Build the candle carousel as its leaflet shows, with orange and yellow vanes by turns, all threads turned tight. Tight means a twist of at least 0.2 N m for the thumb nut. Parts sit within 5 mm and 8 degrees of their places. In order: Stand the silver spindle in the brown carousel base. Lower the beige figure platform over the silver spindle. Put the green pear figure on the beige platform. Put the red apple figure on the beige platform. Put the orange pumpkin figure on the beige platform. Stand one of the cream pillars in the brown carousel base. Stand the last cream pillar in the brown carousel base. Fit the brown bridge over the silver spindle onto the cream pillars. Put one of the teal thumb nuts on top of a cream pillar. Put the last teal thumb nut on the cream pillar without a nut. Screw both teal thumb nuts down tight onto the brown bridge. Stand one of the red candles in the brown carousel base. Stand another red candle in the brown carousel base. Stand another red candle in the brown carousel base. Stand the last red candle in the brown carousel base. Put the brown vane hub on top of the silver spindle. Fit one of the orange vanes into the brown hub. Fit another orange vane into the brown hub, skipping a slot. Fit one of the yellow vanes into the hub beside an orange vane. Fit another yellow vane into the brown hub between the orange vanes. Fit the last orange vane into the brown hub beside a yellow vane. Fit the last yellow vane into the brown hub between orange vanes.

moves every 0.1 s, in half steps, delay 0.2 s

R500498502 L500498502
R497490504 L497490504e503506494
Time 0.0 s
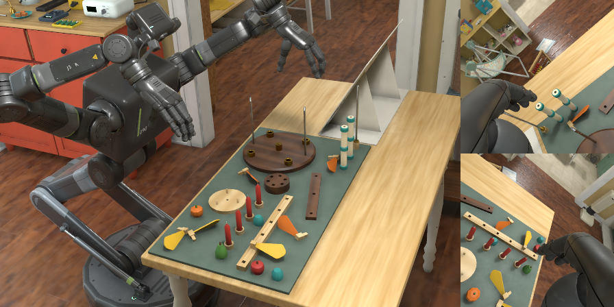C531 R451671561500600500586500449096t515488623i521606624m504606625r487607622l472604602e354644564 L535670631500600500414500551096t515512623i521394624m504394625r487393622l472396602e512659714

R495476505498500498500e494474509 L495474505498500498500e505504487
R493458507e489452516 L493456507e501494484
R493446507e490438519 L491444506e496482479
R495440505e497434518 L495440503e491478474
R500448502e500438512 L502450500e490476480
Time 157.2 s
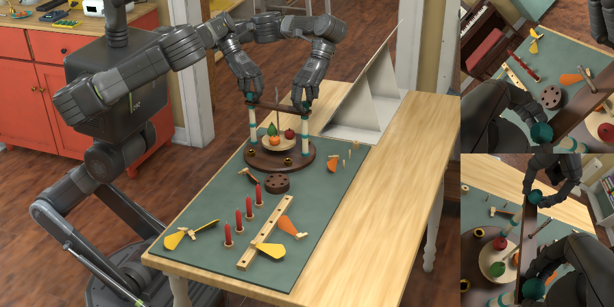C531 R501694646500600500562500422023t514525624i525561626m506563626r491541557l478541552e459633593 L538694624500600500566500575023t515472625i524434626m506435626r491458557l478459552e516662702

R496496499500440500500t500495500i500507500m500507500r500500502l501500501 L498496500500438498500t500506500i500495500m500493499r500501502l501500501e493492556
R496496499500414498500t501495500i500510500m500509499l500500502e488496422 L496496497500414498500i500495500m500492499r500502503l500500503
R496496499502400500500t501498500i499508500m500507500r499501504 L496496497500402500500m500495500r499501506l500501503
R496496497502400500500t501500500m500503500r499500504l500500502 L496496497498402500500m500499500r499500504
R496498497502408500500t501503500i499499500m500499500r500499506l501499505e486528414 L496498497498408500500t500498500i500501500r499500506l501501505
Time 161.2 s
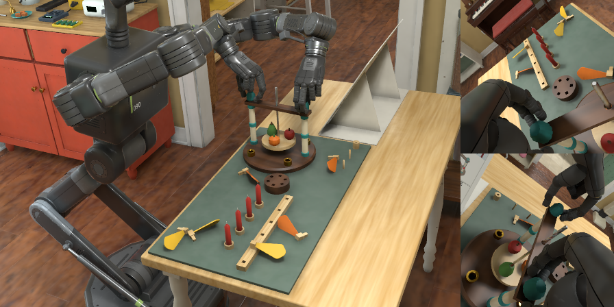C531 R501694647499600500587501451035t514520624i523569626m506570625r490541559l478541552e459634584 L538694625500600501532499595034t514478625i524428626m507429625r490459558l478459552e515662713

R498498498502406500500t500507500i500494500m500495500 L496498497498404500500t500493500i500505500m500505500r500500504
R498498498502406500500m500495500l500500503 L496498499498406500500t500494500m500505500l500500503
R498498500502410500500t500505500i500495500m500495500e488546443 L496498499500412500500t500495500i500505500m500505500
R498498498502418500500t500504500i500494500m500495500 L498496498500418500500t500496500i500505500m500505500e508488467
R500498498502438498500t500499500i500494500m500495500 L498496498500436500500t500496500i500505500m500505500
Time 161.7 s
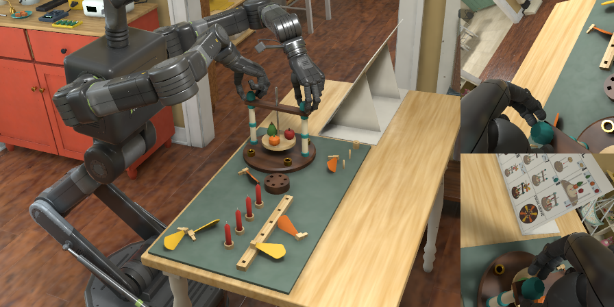C531 R500694647499600499589501546028t515525624i524567626m506570625r490540566l479539560e455645559 L538694625500600500439500579028t515473625i524431625m507431625r490460566l479461559e512653721

R500498500502468500500i500494500m500495500 L496498499500466500500t500500499i500505500m500505500
R498498500i500500499m500495500 L498498500i500505500m500505500
Rm500495500 Lt501496499i499501499m500501499
R496498499500514500500m500495500 L496498499500514500500t502490499i499503499m500502499r500500498l500500499
R496498499500544500500t500505499i500497500m500499499 L496498499500544500500t502485497i499504498m499504498r500500497l501500497
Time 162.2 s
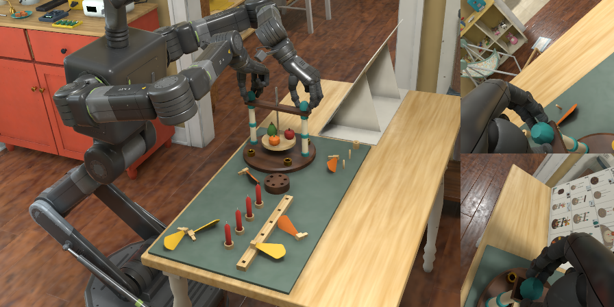C531 R501694647499600500566500575023t515524625i524563626m506562626r490540566l479539560e455650556 L538694624500600500414500552022t514474624i524436626m507437626r490460566l479461560e513653716

R496498499498570500500t500509498i499494499m500497497r500500498l500500498e503464525 L496496499500570500500i499506499m499505498r500500497
R496498499498584500500t501509498m500496497r500500497l501500497 L498498500500584500500i499507498r500500497l501499497
R496498499500590498500t502509499i499495499m500494498r500500497 L498498498500590500500t500488497r500500497
R496498499500594498500t503510498m500493498r500500497l501501497 L498496500500594498500r500500497l500500498
R496498499498594500500t503512497i499494498r500500497 L496496499500594498500r500500497l500500498
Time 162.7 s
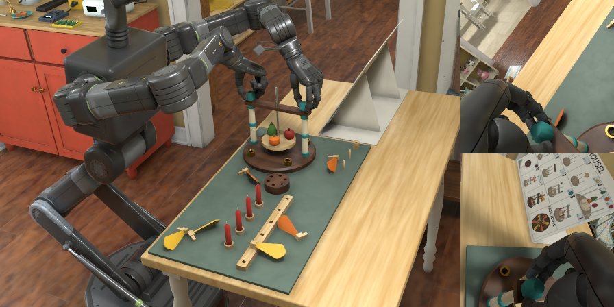C531 R501694647499600500595501532021t514526624i524562625m506562625r490540564l479539558e456641564 L538694625500600500452500588020t516470624i524435626m506437625r490460562l479460556e512658722

R498498502498598500500m499493497r500500497l500500498 L498498500500598500500e515538454
R498498502498604500500r500500497l500500498 L498498500500604500500t499488497r500499497l500499498
R496498501498598500500l500500498e512490596 L496498499498598500500
R496496499498582500500r500501497l500501498 L496498499500584500500
R496496501500554500500 L496496499500554500500r499499498l500499498
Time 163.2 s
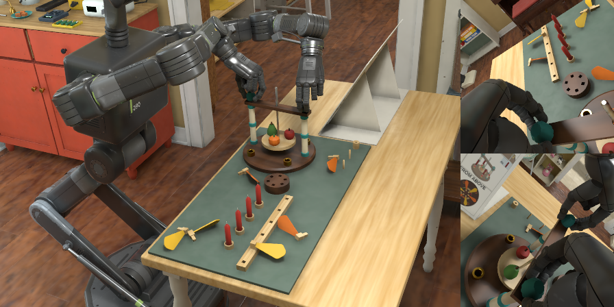C531 R501694647500600500584500445020t514526624i524561625m506561625r490540559l479540554e460635586 L538694624500600500539500592020t515470624i524435625m506437625r490459558l479459553e516665708

hold
Rr500501499l500501499 L498496500500504498500
Rt503508498i499496499m500495498
Rr500501499l500501499
Rt502507499m500496499 Lt500491497i499506498r500499500
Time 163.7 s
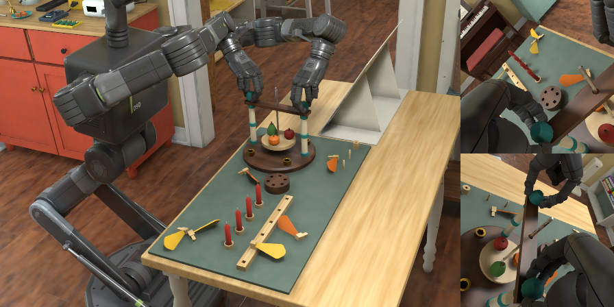C531 R500694647500600500562500422020t515527624i524561625m506561625r490541557l478541552e461636592 L538694624500600500566500575019t514470624i524435625m506436625r490458556l478458551e517665702

Rt500503499i500498499m500498499 Lt500496499i500503499m500502499
R498498500500502500500t499500500i501500500m500500499l500500501 Lt500501500i500499500m500499500r500501500
Rt500499500i500501500m500501500r500500501 Lt500501500m500499500r500501500
R498498500500498500500t500498500i500502500m500502500 L498498500500498500500t500502500i500499500m500498500
R498498502500474500500t500498500i500503500m500502500 L496498499500474500500t500502500i500498500m500498500
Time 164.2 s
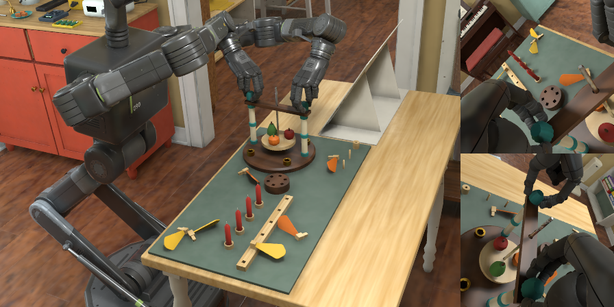C531 R500694647500600500562500421023t514525624i524563625m506563625r490542557l478542552e461636593 L538694624500600500566500575023t514471624i524433626m506435626r490459556l478458551e517665702

R498498502500444500500t500496500i500505500m500505500r500499500l500499500 L494498499500444500500t500505500i500496500m500496500l500500501e493498556
R496498501500420500500t500495500i500508500m500509500r500500503l501498503 L494498501500418500500t500507500i499493500m500494500r500500503l500501501
R496498499500404500500t501497500i500507500r500500504l500499503e487504416 L496496499500402498500i499496500r500501503l501502505
R496498497502398500500t501499500r500499503l501499505 L496496497500400500500t501503500r500501507l500501503
R496496497502402500500r500500502l501499504 L496496497498404500500m501499500l501502504
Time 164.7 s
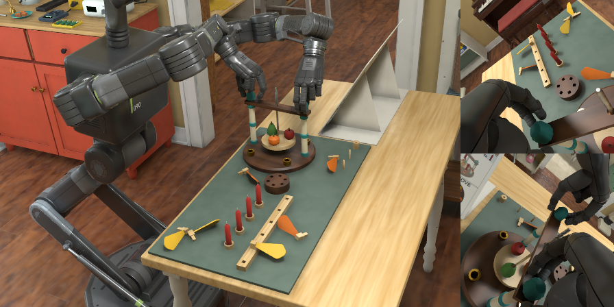C531 R500694648499600499590500456035t514520624i524570625m506571626r490541559l478540554e460636584 L538694625500600501526499596034t514477625i524427626m506429626r490459558l478459552e515665712

R498496498502406500500t500506500i500495500m501494500r500499505l501499504e485534420 L496498499498406500500t501493500i500506500m501505500r500500506l501501505
R498498500502408498500m501494500 L496498499498406500500t500494500
R498498500502408498500i500495500m500494500 L496498499500408500500t500495500i500506500m500506500e503486484
R496500497500416500500t500504500i500495500m500494500 L496498497500416500500t500496500i500506500m500506500
R500498498502432500500i500495500m500494500 L498496498498430500500t500496500i500506500m500506500
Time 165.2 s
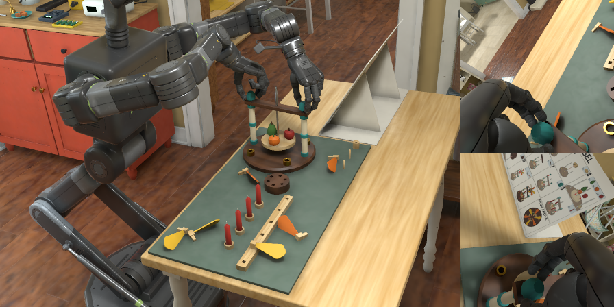C531 R500694648500600499587501550027t515525624i524567625m507567626r491540565l479539559e455645560 L537694624501600500436500577026t515473624i524433626m507433626r490460566l479461559e512659720

R500498500502464500500t500498500i500494500m500494500 L498498500500462500500t500500499i500504500m500506500
R498498500i500494500m500500499 Lt501495499i500502499m500502499
R496498499500498500500t500504499i499498499m500498499 L496498501502498500500t502489497i499503498m499503497r500500497l500500498
R496498499500508500500t500510498i499497498m500496498r499500498l500500498 L496498499500508500500t502485496i499505498m499504497
R496498497500536500500t500512498i499496498m500494498r500500497 L496498499500536500500t502487497i499506498r500500497l501500497
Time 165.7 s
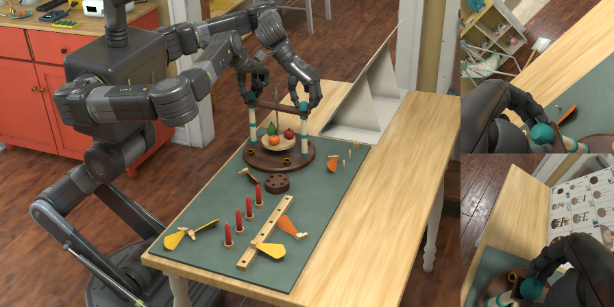C531 R501694648500600500567500575023t515524624i524562626m506562625r491540566l479539560e455651557 L538694624500600500415500552022t515473624i524436626m507437626r490460566l479461559e514657716

R496498499500566500500t501509498m500495498r500500497l501500497 L498496500500566500500i499507498m500505498r500500497
R496498499500584500500r500500497 L498496500500584500500r500500497l501499497
R498498500500594500500i499495499m499494498r500500497l501500497e511446559 L498496500500594500500t500489497r500500497e497514514
R498498500498596500500t502510498r500500497 L498496500500596500500
R496496501498598500500t503512497i499495498m499493497r500500497l500500498 L498496500500598500500r500499497l500500498
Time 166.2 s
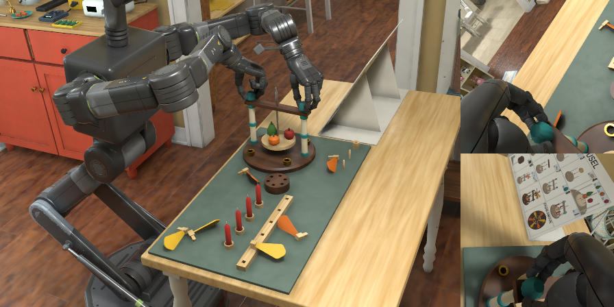C531 R501694648499600500597501525021t514526624i524562625m507562625r490540561l479539556e456641564 L538694624500600501459499591020t516471624i524436625m506437625r490460561l479460555e512661721

R496496501498602500500r500501497l500500498e516470597 L498498500500602500500
R498498500498604500500l500501498 L496496499500604500500
R498496500498598500500l500501498 L498496500498598500500r500499498l500499499
R496496499498584500500i499495499m500494498r499501499e507498579 L496498497498584500500
R496496499498554500500 L496496499500554498500
